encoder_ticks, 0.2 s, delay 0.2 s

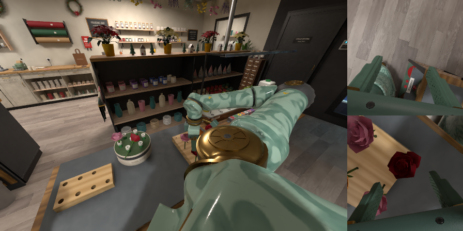R joints 79 125 -90 134 -122 97 -31, 156 -499 200, -9 -2 -100, -20 98 0, 74. L joints -21 147 35 132 -94 80 106, 363 256 332, 18 30 -94, 85 -52 0, 71. Torso joints 409. Base. Head -66 32. Camera 79 -81 618, 35 -77 -54, -91 -41 0
2950,3469,1028,3578,660,3157,1694,74,1804,3720,2444,3551,980,2957,3249,71,409,0,0,2048,1302,2417

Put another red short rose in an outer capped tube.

2938,3491,1027,3581,665,3146,1655,74,1804,3721,2444,3551,980,2957,3250,71,409,0,0,2048,1303,2417
